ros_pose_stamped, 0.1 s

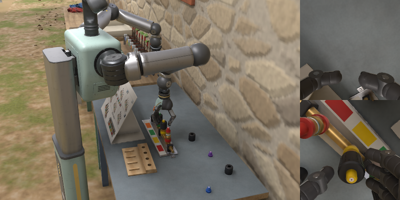R 391 -68 116, 0 -1 -100, -62 78 -1, 44, tips 0 -31 145, 23 30 147, 0 30 147, -23 29 146. L 559 346 198, 1 0 -100, 63 -77 1, 20, tips 0 20 129, 23 -102 129, 0 -18 130, -23 -102 129. Base. Camera -346 -1374 1006, 40 80 -45, 89 -45 0
right_pose: {position: {x: 0.3914, y: -0.0685, z: 0.1162}, orientation: {x: 0.328, y: -0.945, z: 0.005, w: 0.000}}
right_gripper: {position: 0.0439}
right_thumb: {thumb_x: 0.0000, thumb_y: -0.0314, thumb_z: 0.1452}
right_index: {index_x: 0.0230, index_y: 0.0298, index_z: 0.1469}
right_middle: {middle_x: 0.0000, middle_y: 0.0302, middle_z: 0.1469}
right_ring: {ring_x: -0.0230, ring_y: 0.0292, ring_z: 0.1465}
left_pose: {position: {x: 0.5593, y: 0.3457, z: 0.1983}, orientation: {x: 0.942, y: 0.337, z: 0.003, w: 0.003}}
left_gripper: {position: 0.0199}
left_thumb: {thumb_x: 0.0000, thumb_y: 0.0199, thumb_z: 0.1290}
left_index: {index_x: 0.0230, index_y: -0.1023, index_z: 0.1291}
left_middle: {middle_x: 0.0000, middle_y: -0.0176, middle_z: 0.1304}
left_ring: {ring_x: -0.0230, ring_y: -0.1025, ring_z: 0.1292}
base: {forward: 0.0000, left: 0.0000, turn_left: 0.000}

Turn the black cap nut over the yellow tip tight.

right_pose: {position: {x: 0.3922, y: -0.0687, z: 0.1166}, orientation: {x: 0.540, y: -0.842, z: 0.009, w: 0.002}}
right_gripper: {position: 0.0435}
right_thumb: {thumb_x: 0.0000, thumb_y: -0.0309, thumb_z: 0.1450}
right_index: {index_x: 0.0230, index_y: 0.0297, index_z: 0.1470}
right_middle: {middle_x: 0.0000, middle_y: 0.0300, middle_z: 0.1473}
right_ring: {ring_x: -0.0230, ring_y: 0.0295, ring_z: 0.1465}
left_pose: {position: {x: 0.5594, y: 0.3454, z: 0.1984}, orientation: {x: 0.942, y: 0.337, z: 0.003, w: 0.002}}
left_gripper: {position: 0.0202}
left_thumb: {thumb_x: 0.0000, thumb_y: 0.0200, thumb_z: 0.1291}
left_index: {index_x: 0.0230, index_y: -0.1025, index_z: 0.1288}
left_middle: {middle_x: 0.0000, middle_y: -0.0178, middle_z: 0.1303}
left_ring: {ring_x: -0.0230, ring_y: -0.1024, ring_z: 0.1293}
base: {forward: 0.0001, left: 0.0000, turn_left: 0.000}
